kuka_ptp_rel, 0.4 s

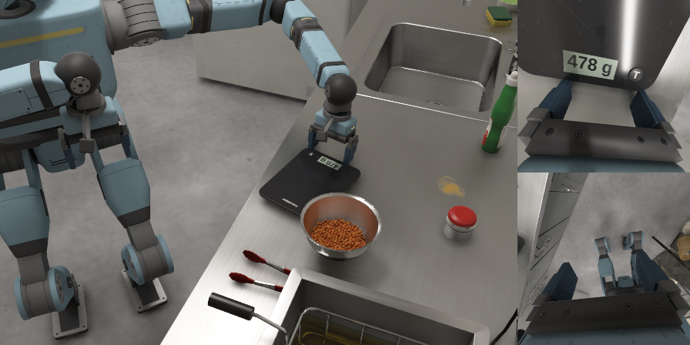R joints 104 5 -85 90 -76 96 -94, 503 90 260, 0 0 -100, 0 -100 0, 94. L joints -47 80 40 103 88 -80 -54, 426 656 20, 7 -12 -99, -86 -51 0, 94. Torso joints 278. Camera 1401 61 956, -69 28 -67, 38 92 -1

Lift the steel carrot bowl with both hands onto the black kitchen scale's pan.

L: PTP_REL {A1 -0.37, A2 2.03, A3 -1.25, A4 2.16, A5 0.40, A6 1.92, A7 4.56}
